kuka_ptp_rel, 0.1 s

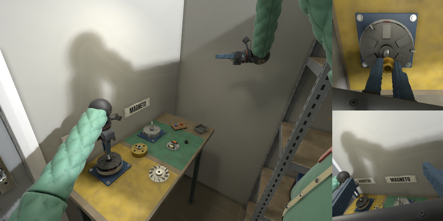R joints 146 -9 131 129 116 105 -133, 663 -412 517, 80 59 -7, 58 -80 -14, 110. L joints 58 38 -56 97 66 -105 137, 816 210 128, 0 0 -100, -100 2 0, 16. Torso joints 742. Base. Camera 232 433 624, 62 -64 -44, -71 -71 4

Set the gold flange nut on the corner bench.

R: PTP_REL {A1 -0.12, A2 0.06, A3 0.05, A4 0.02, A5 0.04, A6 0.04, A7 -0.14}
L: PTP_REL {A1 0.30, A2 1.07, A3 -1.02, A4 0.69, A5 0.62, A6 0.86, A7 -5.42}
L: GRIP(0.0)
SET_torso({t1 1.3})
